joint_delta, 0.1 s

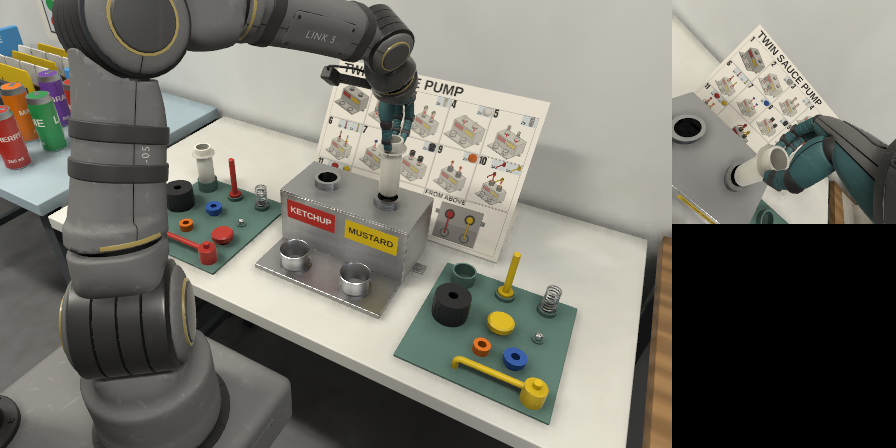R joints -39 19 -57 99 38 38 -35, 548 -52 237, 0 0 -100, 100 0 0, 27, tips 13 18 104, 19 58 105, 5 57 105. Torso joints 536. Base. Camera -136 -322 616, 70 38 -60, 49 -87 2

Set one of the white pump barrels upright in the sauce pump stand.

R500502503503503495499485t501513497i499493498m500495498 B500500500
